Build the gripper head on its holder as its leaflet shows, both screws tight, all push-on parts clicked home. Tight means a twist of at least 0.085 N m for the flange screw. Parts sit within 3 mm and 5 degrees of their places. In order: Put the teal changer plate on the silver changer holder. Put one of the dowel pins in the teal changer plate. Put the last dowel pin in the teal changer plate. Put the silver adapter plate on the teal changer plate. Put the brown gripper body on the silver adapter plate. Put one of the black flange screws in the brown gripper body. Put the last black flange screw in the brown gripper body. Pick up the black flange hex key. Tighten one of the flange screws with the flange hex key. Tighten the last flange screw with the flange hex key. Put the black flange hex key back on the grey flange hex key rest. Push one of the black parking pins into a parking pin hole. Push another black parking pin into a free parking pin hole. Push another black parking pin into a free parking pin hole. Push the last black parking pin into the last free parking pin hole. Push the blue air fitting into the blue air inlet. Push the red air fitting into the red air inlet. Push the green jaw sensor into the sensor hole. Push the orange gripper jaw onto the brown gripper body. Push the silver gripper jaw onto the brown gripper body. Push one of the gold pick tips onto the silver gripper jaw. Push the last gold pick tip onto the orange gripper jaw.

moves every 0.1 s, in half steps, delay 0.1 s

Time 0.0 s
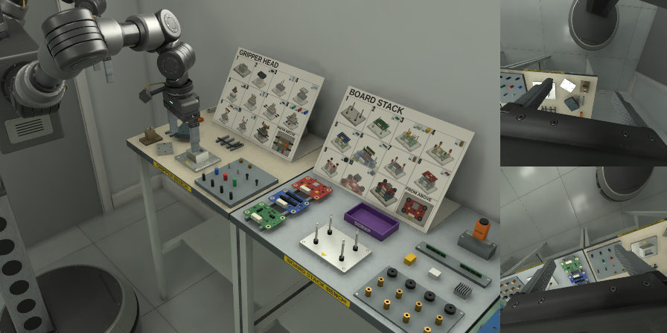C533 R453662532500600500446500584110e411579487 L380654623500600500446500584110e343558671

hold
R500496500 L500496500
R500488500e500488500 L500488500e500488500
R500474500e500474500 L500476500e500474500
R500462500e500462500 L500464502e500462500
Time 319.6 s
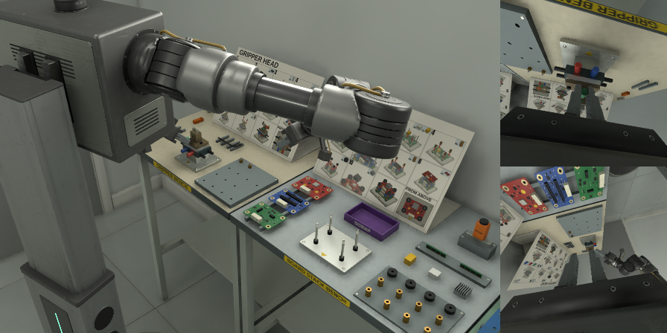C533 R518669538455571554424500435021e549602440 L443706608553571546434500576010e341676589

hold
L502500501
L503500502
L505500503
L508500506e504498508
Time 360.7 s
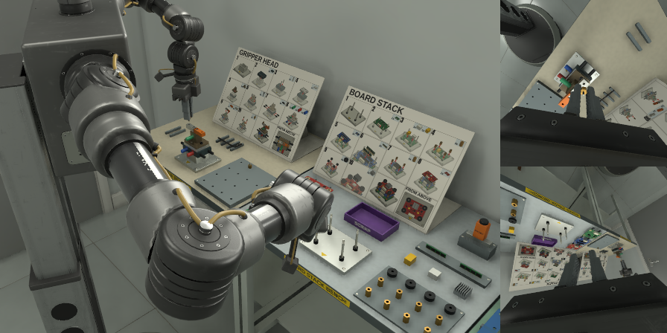C533 R516669453499571571400500498021e478602357 L445692621500600500533500594011e407594659

L498504498500500498500
L500500500
hold
hold
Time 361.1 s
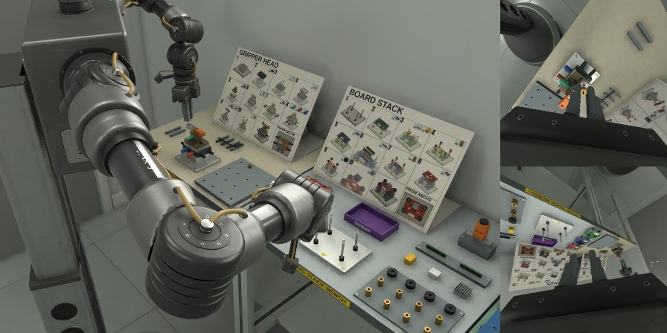C533 R516669453499571571400500498021e478602357 L445693621500600500533500594011e408593659

hold
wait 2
L498502500
L498506500
L498508500
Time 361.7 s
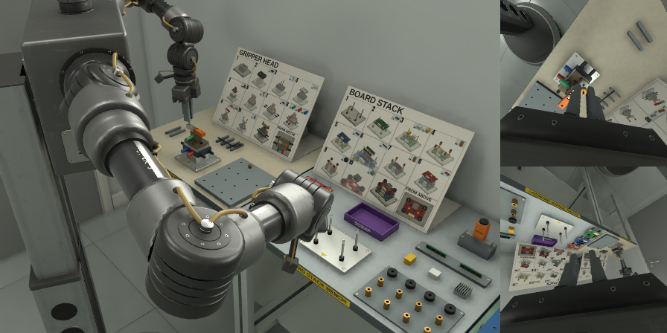C533 R516669453499571571400500498021e478602357 L445693621500600500533500594011e408593659

L500510500500500502500
L500510500
L500510500
L500510500
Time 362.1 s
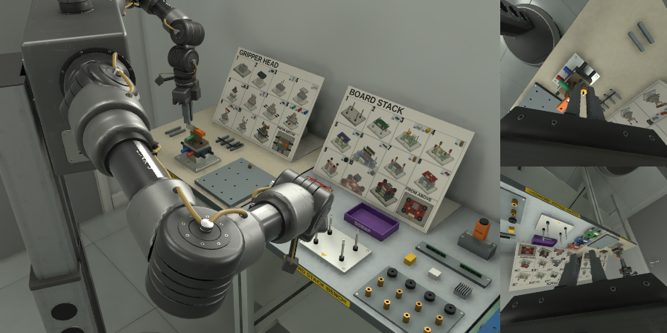C533 R516669453499571571400500498021e478602357 L444695621499600500533500594011e409594659

L500510500
L500512500
L500514500
L500512500
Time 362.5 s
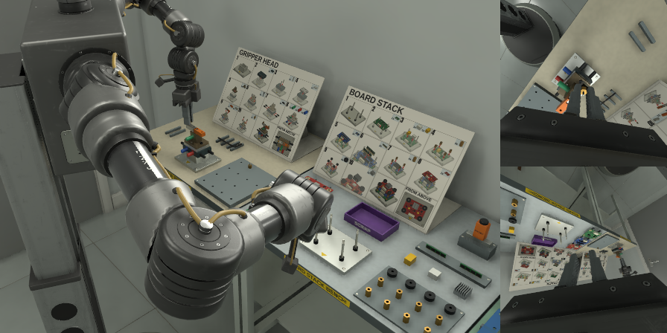C533 R516669453499571571400500498021e478602357 L444696621500600500533500594011e409595659

L500500500
hold
hold
hold
hold
